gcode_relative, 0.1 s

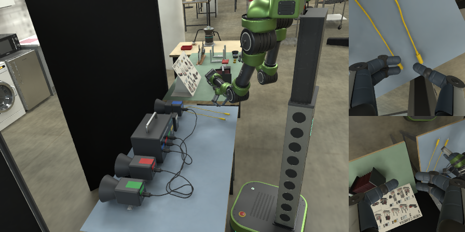R 362 -469 289, 24 26 -93, -9 96 25, 32, tips 0 -25 129, 12 24 130, -12 24 130. L 408 -161 72, -4 16 -99, -58 -80 -10, 22, tips 0 20 129, 12 -19 130, -12 -19 130. Base. Camera -215 1438 983, 47 -74 -49, -87 -49 -10

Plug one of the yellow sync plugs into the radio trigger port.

T1 G91 G1 X0.0 Y0.0 Z0.0 A0.0 B0.0 C0.0 S32.0
T2 G91 G1 X-5.6 Y-3.3 Z-7.1 A-0.6 B0.0 C6.0 S22.4
